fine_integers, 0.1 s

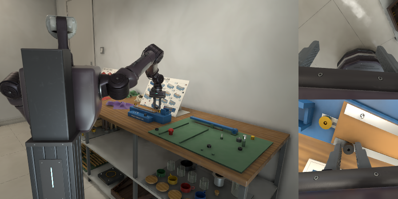R 558 -462 845, 0 0 -100, 37 93 0, 26. L 554 185 648, 0 0 -100, 0 -100 0, 110. Base. Camera -832 -309 1237, 97 -7 -23, -6 -100 2
55783,-46170,84499,-5870,-30829,10,2585,55391,18496,64842,-31397,-9,27,11000,0,0,0

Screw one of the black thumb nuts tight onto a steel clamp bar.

55820,-46057,84470,1080,-31355,4,2585,55406,18477,64809,-31387,-10,21,11000,-5,-13,4
